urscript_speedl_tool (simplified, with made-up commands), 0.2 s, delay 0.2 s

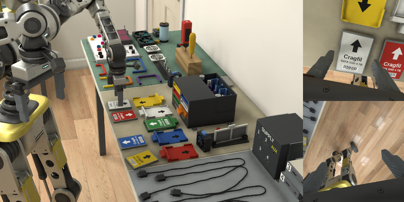R -251 518 866, 0 100 0, -51 0 -86, 110. L -130 892 1551, 0 100 1, 23 1 -97, 77. Base. Camera 931, 0 50 86, 100 -1 0

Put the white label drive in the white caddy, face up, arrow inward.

right: speedl(in_tool([0.000, 0.000, 0.000, 0.00, 0.00, 0.00]), a=5)
right: rq_move(0)
left: speedl(in_tool([-0.002, 0.000, 0.041, -0.04, -0.02, 0.00]), a=5)
left: rq_move(76)
set_base([0.000, 0.000, 0.00])
